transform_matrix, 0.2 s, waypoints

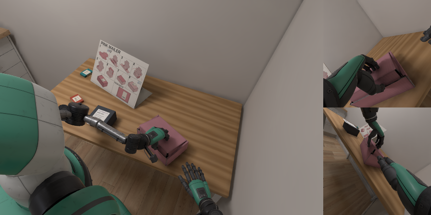R 406 -280 74, 17 30 -94, 49 80 34, 29, tips 55 104 74, 27 143 97, 4 153 102, -17 145 97, -40 123 85. L 465 -43 108, 32 0 -95, -95 0 -32, 51, tips 15 -12 124, 21 -77 126, 4 -79 126, -13 -75 121, -28 -73 109. Base. Camera 73 -373 937, 50 45 -74, 71 -70 6
right matrix: -0.853 0.495 0.166 0.406 0.521 0.798 0.303 -0.280 0.018 0.344 -0.939 0.074; gripper: 0.029; thumb: 0.055 0.104 0.074; index: 0.027 0.143 0.097; middle: 0.004 0.153 0.102; ring: -0.017 0.145 0.097; little: -0.040 0.123 0.085
left matrix: 0.000 -0.947 0.321 0.465 -1.000 -0.002 -0.004 -0.043 0.004 -0.321 -0.947 0.108; gripper: 0.051; thumb: 0.015 -0.012 0.124; index: 0.021 -0.077 0.126; middle: 0.004 -0.079 0.126; ring: -0.013 -0.075 0.121; little: -0.028 -0.073 0.109
base: 0.000 0.000 0.000

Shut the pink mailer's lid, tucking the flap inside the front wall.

right matrix: -0.853 0.495 0.166 0.406 0.521 0.798 0.303 -0.280 0.018 0.345 -0.939 0.074; ring: -0.017 0.144 0.098
left matrix: 0.001 -0.975 0.222 0.457 -1.000 -0.002 -0.004 -0.043 0.004 -0.222 -0.975 0.093; gripper: 0.055; thumb: 0.015 -0.009 0.124; index: 0.021 -0.081 0.126; middle: 0.004 -0.081 0.125; ring: -0.013 -0.081 0.121; little: -0.028 -0.078 0.109
